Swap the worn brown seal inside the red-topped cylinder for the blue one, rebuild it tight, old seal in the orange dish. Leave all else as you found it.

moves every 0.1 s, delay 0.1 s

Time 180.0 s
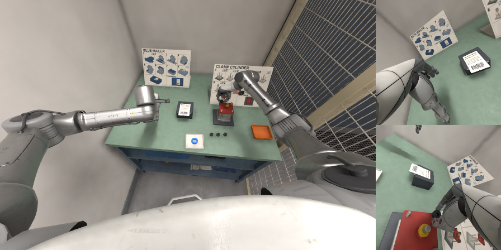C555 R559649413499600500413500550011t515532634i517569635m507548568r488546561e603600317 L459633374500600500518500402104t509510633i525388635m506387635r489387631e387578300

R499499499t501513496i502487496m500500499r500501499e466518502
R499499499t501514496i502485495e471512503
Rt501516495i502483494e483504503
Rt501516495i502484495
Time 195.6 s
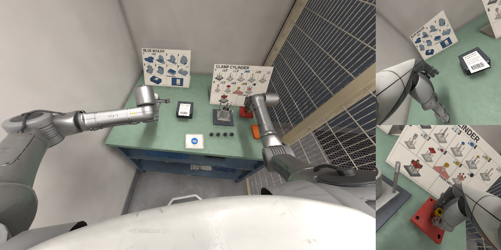C555 R611671409499600499505501600018t516534633i526567635m506568635r489546560e596622298 L458633374500600500518500402104t509510633i525388635m506387635r489387631e387578300

R498513499t500524491
R498509499t500524491
Rt499524491
R499499498t499524491
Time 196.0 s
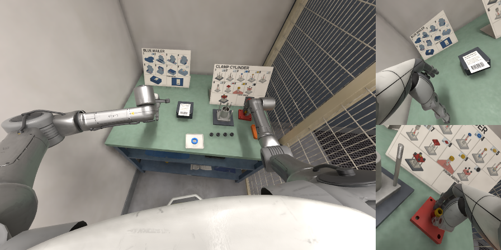C555 R611677409500600500505500600018t516534633i526567635m506568635r489546560e594622298 L458633374500600500518500402104t509510633i525388635m506387635r489387631e387578300

Rt499524491
Rt499524491
Rt499524491
Rt499524491
Rt499524491
Rt499524491
Rt499524491
Rt499524491
Rt499524491
Rt499524491
Rt499524491
Rt499524491m500487494
Rt498524491
Rt498524491
R499498499t499513496i499494498m500493497
Rt500501500i500499500m500500501
Rt500499500i500501500m500501500
hold
Rt500500499i500501499m500501499
Ri500501500
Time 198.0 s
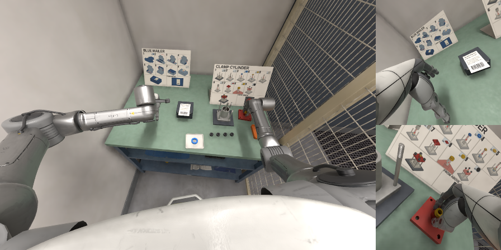C555 R611677409500600500505500600022t515531634i526569635m506570635r489546560e594622298 L459633374500600500518500402104t509510633i525388635m506387635r489387631e387578300

Rt499496500i500505500m500505500r500500501
Rt499492500i500508500m500508500r500498505
Ri500506500r500499506
Rt499496500m501503500r500499506
Rt500499501r500499506
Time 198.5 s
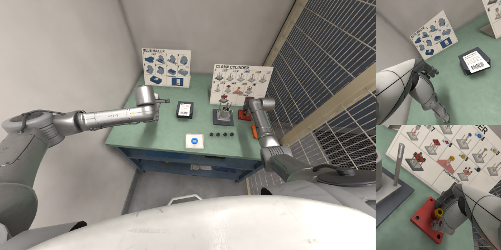C555 R611677409500600500505500600036t514524633i526576635m506577635r489545565e594622298 L459633374500600500518500402104t509510633i525388635m506387635r489387631e387578300

hold
Rr500499503
hold
hold
R499498498
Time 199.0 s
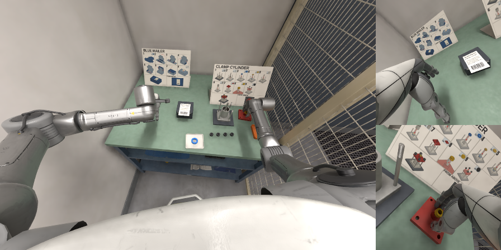C555 R611677409500600500505500600038t514523634i526577635m507578635r489543571e594622298 L459633374500600500518500402104t509510633i525388635m506387635r489387631e387578300

hold
R499498499
R499494499
R499487499
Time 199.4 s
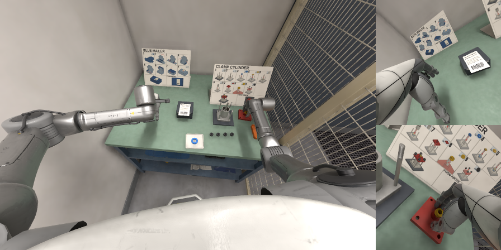C555 R610677409500600500505500600038t514523634i526577635m507578635r489543571e594622298 L459633374500600500518500402104t509510633i525388635m506387635r489387631e387578300

R499477499t501504500i500498501m500497500
R498468498t501506500i500497500m500495500
R493462498i500495500m500495500
R487460497t500501500i500499500m500499500
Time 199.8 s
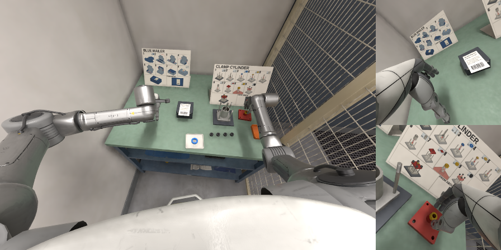C555 R610667409500600500506500600030t515528634i526574635m507574635r489543571e596622297 L459633374500600500518500402104t509510633i525388635m506387635r489387631e387578300

R478461497t500507498i499496499m500497499r500500499
R469463495t500501500i500499500m500499500r500500501
R461466494t500505499i500498500m500498500r500501500
R456469494499501500500t501513497i499494499m500494498r500501498
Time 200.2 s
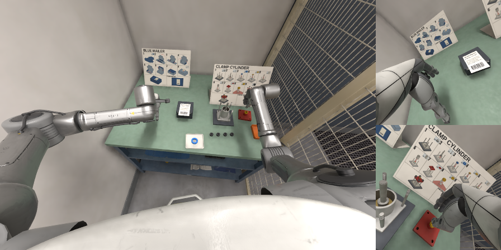C555 R600651407500600500506500600024t515532634i526571635m507572635r489543571e595623297 L459633374500600500518500402104t509510633i525388635m506387635r489387631e387578300

R453474494t500499500i500500501m500499500r499500500
R452478493i500501501r500499501
R453481493
R457485494
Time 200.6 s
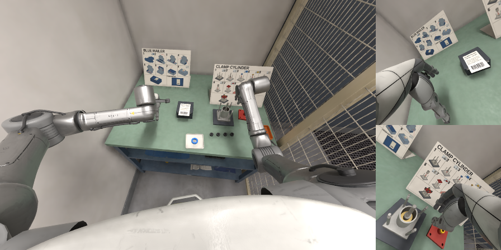C555 R581641404500600500507500600021t516533633i525570636m507570635r489543571e587625299 L459633374500600500518500402104t509510633i525388635m506387635r489387631e387578300

R465490495t500499501
R476493496
R486495497
R494498498
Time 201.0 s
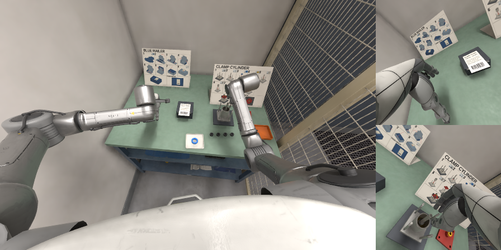C555 R569637402500600500507500600023t515531634i525570636m507570635r489543571e579626300 L459633374500600500518500402104t509510633i525388635m506387635r489387631e388578300

hold
hold
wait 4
R501499499
hold
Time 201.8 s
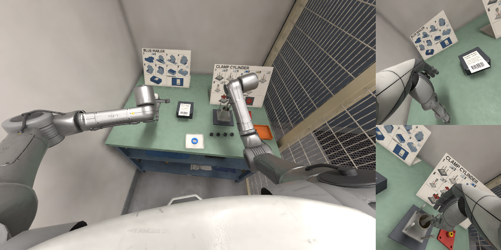C555 R568637402500600499506501600023t515531635i525570636m507570635r489543571e578626300 L459633374500600500518500402104t509510633i525388635m506387635r489387631e387578300

hold
hold
R500504499
R500509499
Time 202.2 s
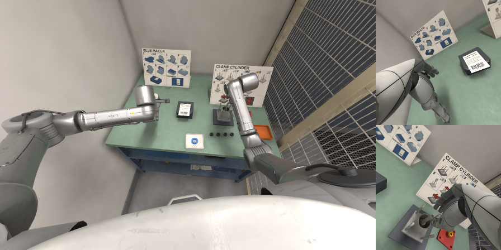C555 R568637402500600500506500600023t515531635i525570636m507570635r489543571e579626300 L459633374500600500518500402104t509510633i525388635m506387635r489387631e387578300

R500514499
R500516499
R500515499
R500511499
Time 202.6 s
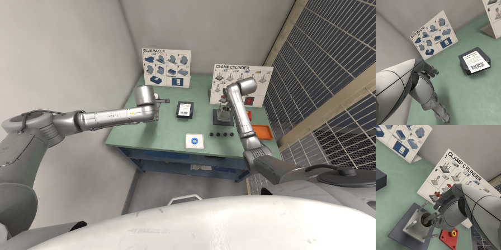C555 R568644402500600499506501600023t515531635i525570636m507570635r489543571e578627297 L459633374500600500518500402104t509510633i525388635m506387635r489387631e387578300

R500505499
hold
hold
Rt500503500i500497500m500499501
Rt501506500i500494500m500496501
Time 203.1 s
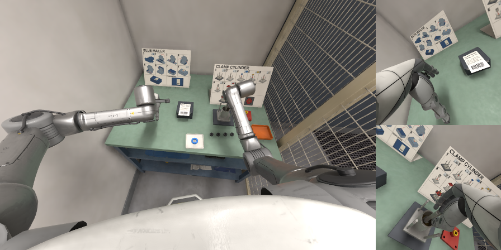C555 R568646403500600499506501600023t515531635i525570636m507570635r489543571e578628297 L459633374500600500518500402104t509510633i525388635m506387635r489387631e387578300

Rt501506500i500494500m500495500
Rt501505500i500493500m500494500
Rt501505500i500493500m500494500
Rt501505500i500493500m500494500
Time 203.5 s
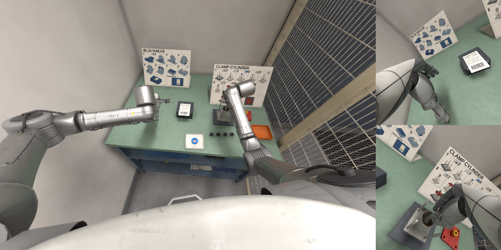C555 R568646403500600499506501600011t516537635i526563636m507565636r489543571e578628297 L459633374500600500518500402104t509510633i525388635m506387635r489387631e387578300

Rt501505500i500499499m500494499
Rt500502499i499496498m500498499
Rt501507497i499493498m500497498r500500499
Rt501511496i498491498m499495498r500500497
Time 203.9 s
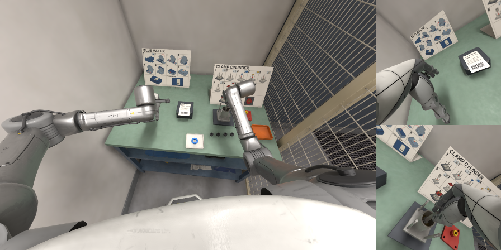C555 R568646403500600499506501600004t517540635i526560636m507560636r489543571e578628297 L459633374500600500518500402104t509510633i525388635m506387635r489387631e387578300

Rt501511497m499496498r500500497
Rt501511497r500500497
Rt501511496r500500497
Rt501511496i498493497r500500497
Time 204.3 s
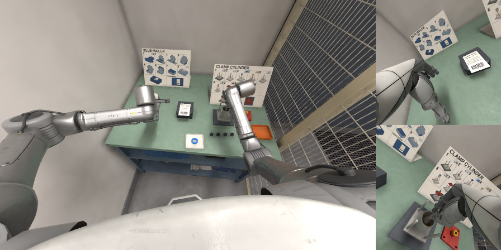C555 R568646403500600499506501600002t517541634i526559636m506559635r489543568e578628297 L459633374500600500518500402104t509510633i525388635m506387635r489387631e387578300

Rt501511496i498492497m500496498r500500497
R500498499t501511496r500501497
R500492499t501512496r500501497
R500485499t501512496r500501497
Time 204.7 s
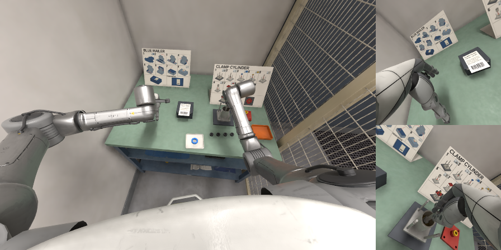C555 R568646402500600499506501600002t517541634i526559636m506559635r489544563e578628297 L459633374500600500518500402104t509510633i525388635m506387635r489387631e387578300

R500477499t501513496i498491497r500501498
R500473499t501514495i498491496m500495497r500501499
R500472498t501514495m500495498r500502499
R499472499t500514495
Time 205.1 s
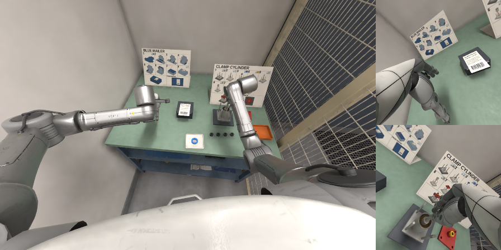C555 R568639402500600500506500600001t517541634i526558636m506559635r489545561e579626299 L459633374500600500518500402104t509510633i525388635m506387635r489387631e387577300

R499473499t500514495
R500473499t500513495
R500471499t500513495
R499469499t500513495
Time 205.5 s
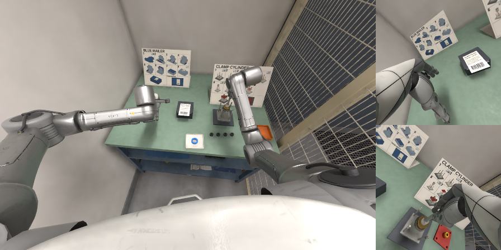C555 R568626402500600500506500600001t517542634i527558636m506559635r489547560e579622305 L459633374500600500518500402104t509510633i525388635m506387635r489387631e387578300

R499473499t500513495
R500480498t500513495
R500489498t500513495
R500495499t500513496
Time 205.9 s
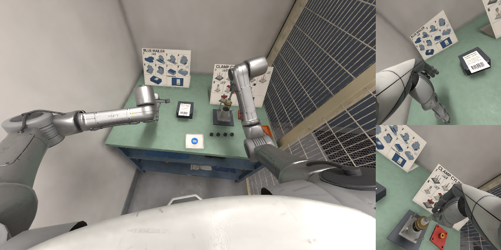C555 R568618402500600500506500600000t517542634i527558636m506559635r489547560e579620309 L459633374500600500518500402104t509510633i525388635m506387635r489387631e387578300

Rt500513496
Rt500513496
Rt500513495m500494497
Rt500513495
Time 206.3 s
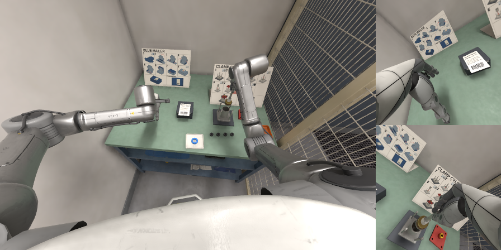C555 R568617403500600499506501600000t517542634i527558635m506559635r489547560e579619309 L459633373500600500518500402104t509510633i525388635m506387635r489387631e387578300

Rt500513495
Rt500513495
Rt499513495
R498496498t499513495
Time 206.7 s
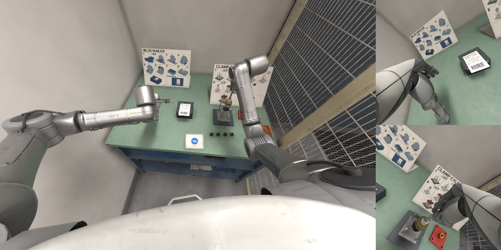C555 R568617403500600499506501600000t517542634i527558635m506559635r489547560e579619309 L459633373500600500518500402104t509510633i525388635m506387635r489387631e387578300

R495494496t499513495
R490492494t499513495
R485491493t499513495
R478490490t499513495
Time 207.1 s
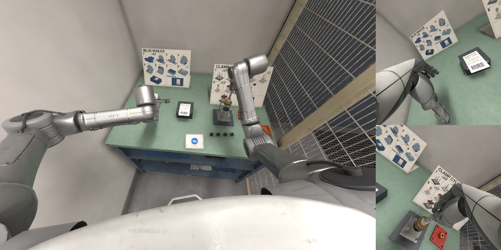C555 R566616401500600499506501600000t517542634i527558635m506559635r489547560e578619309 L459633373500600500518500402104t509510633i525388635m506387635r489387631e387577300

R472490487t499513495
R467494485t499513495
R463499484t499513495
R463507483t499513495
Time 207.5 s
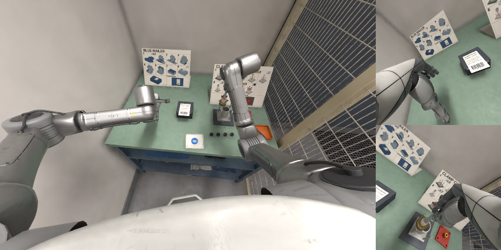C555 R555613397500600500506500600000t517542634i527558635m506559635r489547560e572621309 L459633373500600500518500402104t509510633i525388635m506387635r489387631e387578300

R463515483t499513495e494509488
R466524484t499513496e499511484
R470531485t499513496i497491497e503511483
R474538487t501513495i497492497e506512482
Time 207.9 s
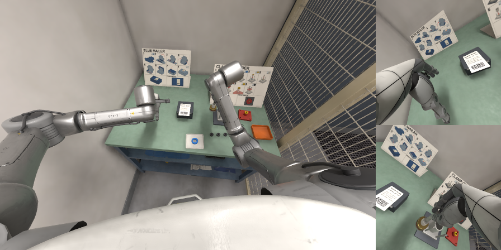C555 R540620390501600500507500600000t517542634i527558635m506559635r489547560e568625304 L459634374500600500518500402104t509510633i525388635m506387635r489387631e388578300

R478541489t501513495e504512480
R483541491t501513495e499512479
R487539493t501513496e503509483
R492534495t501513496e508506488
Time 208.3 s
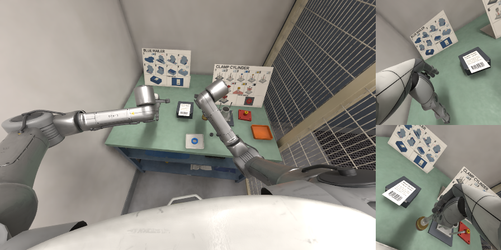C555 R530637385501600499507501600001t517542634i526558636m506559635r489547560e569630295 L459634374500600500518500402104t509510633i525388635m506387635r489387631e388578300

R496528497t501513495e511503493
R498521498t501513495e508502495
R500515499t501513495
R500509499t501513495
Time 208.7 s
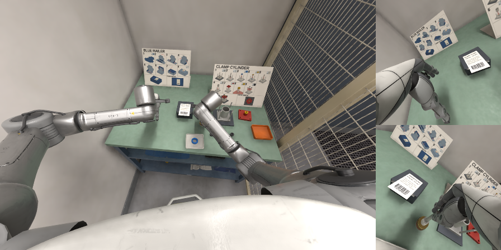C555 R528650384501600499506501600001t517542634i526558636m506559635r489547560e572632291 L459633374500600500518500402104t509510633i525388635m506387635r489387631e388578300

R500505498t501513495
R500502498t501513495
R501501499t501513496
Rt501513496
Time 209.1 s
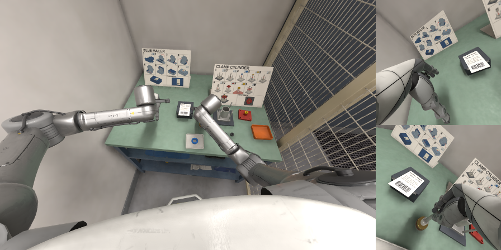C555 R528654384500600499506501600001t517542634i526558636m506559635r489547560e572633289 L459633374500600500518500402104t509510633i525388635m506387635r489387631e388578300

Rt501513495
Rt501513495
Rt501513495
Rt501513495
Rt501513495
Rt501513496
Rt501513496
R500500499t501513496
Rt500507497i499497498m500499498r500499502
Rt499496500i500506500m500507500r500499506
Rt498488500i499512499m500512500r500496508
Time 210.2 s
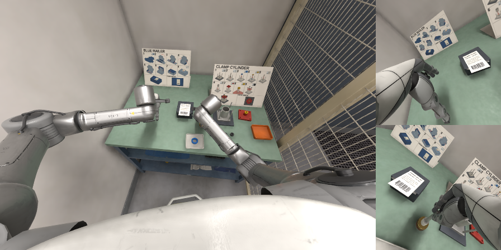C555 R528654385500600500506500600001t517542634i526559636m506560635r489546562e572633290 L459633374500600500518500402104t509510633i525388635m506387635r489387631e388578300

Rt498487501i499512500m501511501r500497508
Rr500499505
Ri500503500
hold
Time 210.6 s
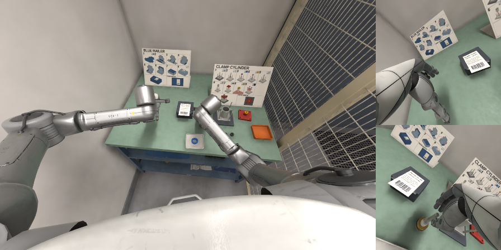C555 R528654384500600499506500600027t515529634i525572635m507572635r489543571e572633289 L459633374500600500518500402104t509510633i525388635m506387635r489387631e388578300

R500497499t500501500
R500491499t500501500
R500485499m500499500
R501483499
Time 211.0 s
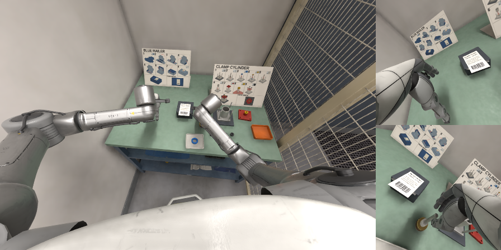C555 R528652384500600500506500600026t515530634i525572635m507572635r489543571e572633290 L459633374500600500518500402104t509510633i525388635m506387635r489387631e388578300

R501484499
R500490499
R500496499
hold
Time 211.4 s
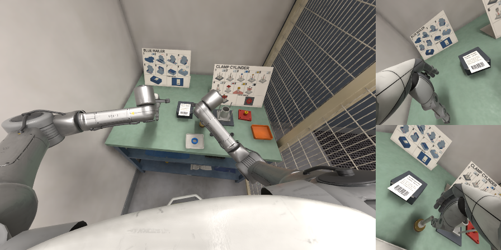C555 R528647384500600500507500600026t515530634i525572635m507571635r489543571e572632292 L459633374500600500518500402104t509510633i525388635m506387635r489387631e388578300

hold
Rt500499500i500502501
Rt498490502i499512503m499491494
Rt496477502i496526503m498477474
Rt495467499i494532499m499477456
Rt496471497i494525496m500489462
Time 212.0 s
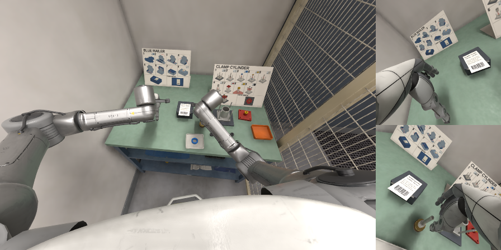C555 R528647384500600499506500600044t512513637i523594639m506552616r489543571e572632292 L459633374500600500518500402104t509510633i525388635m506387635r489387631e388578300

Ri495513496m501500476
Rm501500489
Rm501500494
hold
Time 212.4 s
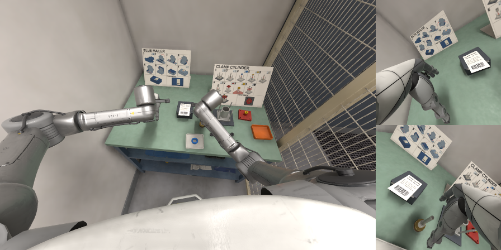C555 R528647384500600500506500600072t509490633i517610635m506547582r489543571e572632292 L459633374500600500518500402104t509510633i525388635m506387635r489387631e388578300

R501501498501501501500t501505501i499497501
R503505497501502503500t501509501i499494500
R506509496501504506500t502511500i500491500
R507511496501506508500t502510500i500493499
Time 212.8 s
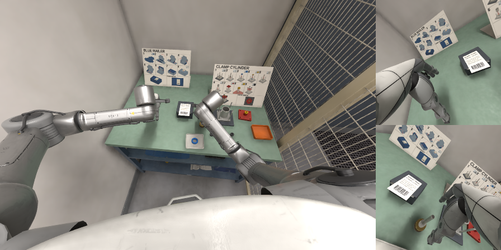C555 R528649384497600500509500600062t510497634i516603637m507547580r489543571e572632290 L459633374500600500518500402104t509510633i525388635m506387635r489387631e388578300

R507512496502509511500t501509500i500496498
R507512495502510512500t502509500i500495499e504507482
R508512495503511513500t501504500i500493500e512505483
R508512495504511513500t501504500e511505481
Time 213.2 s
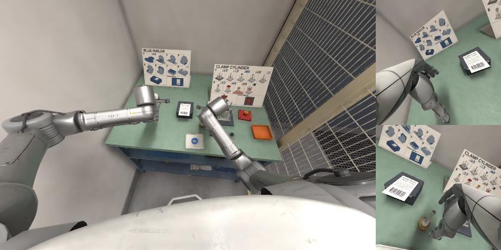C555 R531654383482598504521500598046t512509634i516595635m507547580r489543571e573635283 L459633374500600500518500402104t509510633i525388635m506387635r489387631e388578300

R507512494505511513500t501504500i500494500e502507477
R507512494505511513500e500507476
R507512495505510512500t500501500i500498500e506505479
R506513495505509511500t500506500i500494500m500500499r500500499e507504481
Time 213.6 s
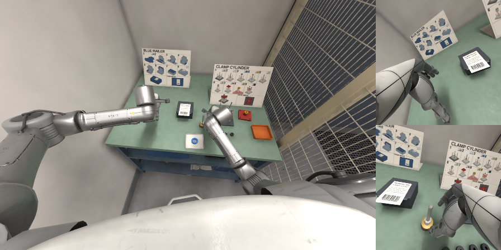C555 R533659382464592514537500593038t512513634i516588635m507547580r489543571e576638274 L459633374500600500518500402104t509510633i525388635m506387635r489387631e388578300

R506512495504507509500t500501500i500499500m499500500r500501500e502504482
R505511495503505506500t500502500i500496500e498503486
R503507496502503503500t500498500i500503500m500500501r500500501
hold
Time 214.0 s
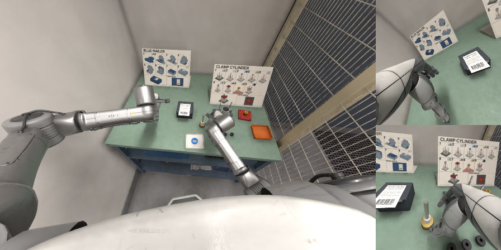C555 R535664380456587522545501589034t513516634i516585635m506547580r489544571e577640266 L459633374500600500518500402104t509510633i525388635m506387635r489387631e387578300

hold
hold
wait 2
R498504500e504499504
R495511501e504498505
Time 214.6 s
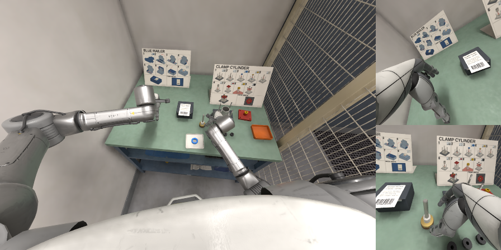C555 R535665380456587522546500589037t513514634i516588635m507547580r489544572e577640265 L459633374500600500518500402104t509510633i525388635m506387635r489387631e388578300

R492516503e503498506
R491518504e498499506
R490520504e493501505
R490519504e490501504
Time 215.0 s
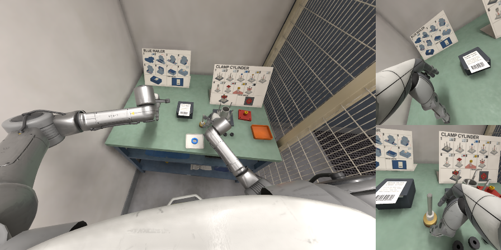C555 R532671382456587522546500589037t513514634i516588635m507547580r489544572e578640266 L459634374500600500518500402104t509510633i525388635m506387635r489387631e388578300

R491515503e494500505
R494510502e499498506
R498505500e501499505
hold
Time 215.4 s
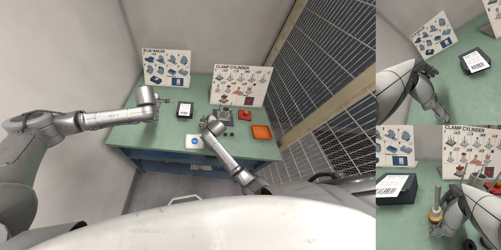C555 R528678383456587522546500589037t513514634i516588635m507547580r489544572e576640268 L459633374500600500518500402104t509510633i525388635m506387635r489387631e388578300

R500499499
Rt500501500i500498500
Rt501505500i500495500
Rt501508500i500492500
Rt502509500i500490500
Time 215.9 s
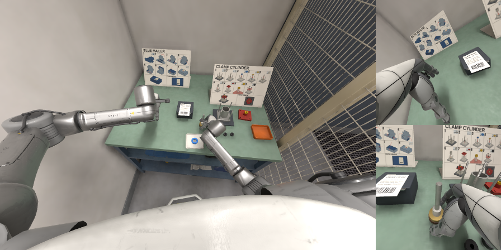C555 R528679383456587523546500589034t513516634i516586635m507547580r489544572e576640268 L459633374500600500518500402104t509510633i525388635m506387635r489387631e388578300

Rt501508500i500489500
Rt500500501i500495500
Rt500501499i501496499m500500499r500500499
R500500499t500508498i501491498m500500497r500500497
